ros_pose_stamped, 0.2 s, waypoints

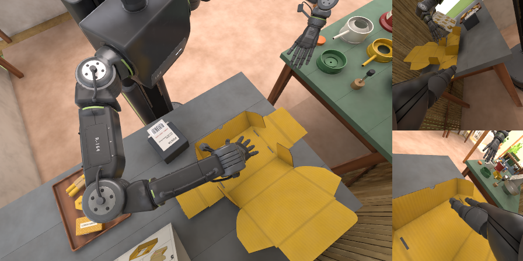R 461 -141 122, -3 -20 -98, 14 97 -21, 41, tips 58 74 73, 29 123 78, 5 131 83, -19 122 82, -42 104 69. L 469 410 109, 0 0 -100, -14 99 0, 25, tips 47 -87 63, 23 -120 82, 4 -129 85, -14 -118 87, -33 -104 71. Base. Camera 489 -329 800, -25 29 -92, 83 55 -6
right_pose: {position: {x: 0.4614, y: -0.1415, z: 0.1216}, orientation: {x: -0.071, y: -0.992, z: 0.103, w: 0.007}}
right_gripper: {position: 0.0408}
right_thumb: {thumb_x: 0.0576, thumb_y: 0.0736, thumb_z: 0.0725}
right_index: {index_x: 0.0291, index_y: 0.1226, index_z: 0.0784}
right_middle: {middle_x: 0.0049, middle_y: 0.1313, middle_z: 0.0829}
right_ring: {ring_x: -0.0190, ring_y: 0.1218, ring_z: 0.0818}
right_little: {little_x: -0.0415, little_y: 0.1042, little_z: 0.0686}
left_pose: {position: {x: 0.4685, y: 0.4102, z: 0.1090}, orientation: {x: 0.068, y: -0.998, z: -0.001, w: 0.001}}
left_gripper: {position: 0.0251}
left_thumb: {thumb_x: 0.0466, thumb_y: -0.0868, thumb_z: 0.0629}
left_index: {index_x: 0.0226, index_y: -0.1203, index_z: 0.0816}
left_middle: {middle_x: 0.0041, middle_y: -0.1288, middle_z: 0.0853}
left_ring: {ring_x: -0.0143, ring_y: -0.1176, ring_z: 0.0868}
left_little: {little_x: -0.0335, little_y: -0.1040, little_z: 0.0708}
base: {forward: 0.0000, left: 0.0000, turn_left: 0.000}

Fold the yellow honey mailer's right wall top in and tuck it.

right_pose: {position: {x: 0.4612, y: -0.1418, z: 0.1246}, orientation: {x: -0.071, y: -0.992, z: 0.104, w: 0.008}}
right_gripper: {position: 0.0411}
right_thumb: {thumb_x: 0.0575, thumb_y: 0.0736, thumb_z: 0.0729}
right_index: {index_x: 0.0287, index_y: 0.1227, index_z: 0.0791}
right_middle: {middle_x: 0.0048, middle_y: 0.1314, middle_z: 0.0830}
right_ring: {ring_x: -0.0193, ring_y: 0.1236, ring_z: 0.0788}
left_pose: {position: {x: 0.4685, y: 0.4099, z: 0.1091}, orientation: {x: 0.068, y: -0.998, z: 0.000, w: 0.002}}
left_gripper: {position: 0.0252}
left_thumb: {thumb_x: 0.0474, thumb_y: -0.0867, thumb_z: 0.0628}
left_index: {index_x: 0.0227, index_y: -0.1204, index_z: 0.0815}
left_middle: {middle_x: 0.0042, middle_y: -0.1293, middle_z: 0.0848}
left_ring: {ring_x: -0.0145, ring_y: -0.1214, ring_z: 0.0820}
left_little: {little_x: -0.0336, little_y: -0.1049, little_z: 0.0702}
